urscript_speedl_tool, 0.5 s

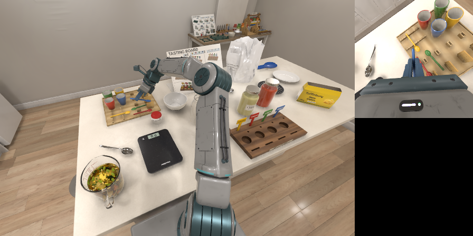R -224 508 687, -61 79 -4, 9 12 99, 7. Base. Head -24 44. Camera 642, 0 69 72, 100 0 0

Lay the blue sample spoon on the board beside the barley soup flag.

speedl(in_tool([-0.148, 0.002, -0.196, -0.14, 0.14, 1.12]), a=5)
rq_move(255)
set_base([0.000, 0.000, 0.000])
set_head([0.00, 0.00])
